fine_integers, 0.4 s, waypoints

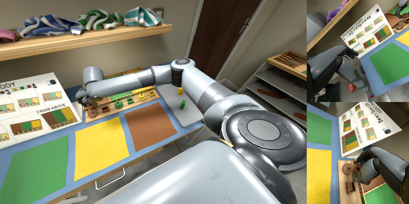R 575 131 934, 0 1 -100, 62 78 1, 34, tips 16 23 123, 26 73 124, 6 74 124, -14 43 56. L 321 567 1106, 1 0 -100, -100 1 -1, 96, tips 17 13 122, 29 -106 123, 6 -107 125, -18 -107 121. Base. Head -26 52. Camera 118 -32 1390, 56 -27 -78, -44 -90 0
57547,13108,93372,-10319,-29673,-98,3394,1643,2297,12307,2594,7328,12440,560,7354,12397,-1356,4277,5602,32061,56667,110564,-22099,22298,-88,9600,1691,1272,12193,2906,-10603,12347,560,-10695,12458,-1799,-10700,12100,0,0,0,-4518,9023

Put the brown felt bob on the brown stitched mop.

58268,15927,92361,-10324,-29677,-90,1915,1717,3691,12009,2506,6657,12327,560,6560,12154,-1345,4281,5593,32053,56648,110567,-22098,22304,-100,9600,1691,1272,12194,2906,-10604,12347,560,-10695,12458,-1799,-10700,12100,0,0,-3,-4491,9014
